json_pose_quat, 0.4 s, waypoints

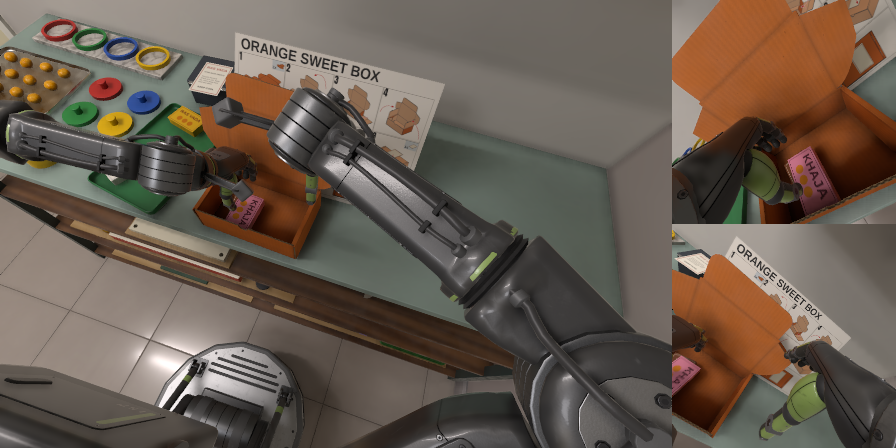R 495 -163 1088, 1 1 -100, 100 -1 1, 96, tips 15 -13 123, 21 105 124, 4 107 125, -12 107 122, -28 101 104. L 491 10 948, 1 -1 -100, -100 5 -1, 64, tips 15 -7 124, 21 -86 125, 4 -87 125, -13 -87 122, -27 -89 109. Base. Camera 184 -249 1510, 46 7 -89, 28 -96 6
{"right": {"position": [0.495, -0.163, 1.088], "rotation": [0.001, 0.710, 0.704, 0.005], "gripper": 0.096, "thumb": [0.015, -0.013, 0.123], "index": [0.021, 0.105, 0.124], "middle": [0.004, 0.107, 0.125], "ring": [-0.012, 0.107, 0.122], "little": [-0.028, 0.101, 0.104]}, "left": {"position": [0.491, 0.010, 0.948], "rotation": [0.002, -0.688, 0.726, -0.005], "gripper": 0.064, "thumb": [0.015, -0.007, 0.124], "index": [0.021, -0.086, 0.125], "middle": [0.004, -0.087, 0.125], "ring": [-0.013, -0.087, 0.122], "little": [-0.027, -0.089, 0.109]}, "base": [0.000, 0.000, 0.000]}

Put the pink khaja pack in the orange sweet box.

{"right": {"position": [0.496, -0.163, 1.089], "index": [0.022, 0.106, 0.124], "ring": [-0.012, 0.107, 0.121], "little": [-0.029, 0.104, 0.102]}, "left": {"position": [0.495, 0.009, 0.956], "little": [-0.028, -0.089, 0.109]}}
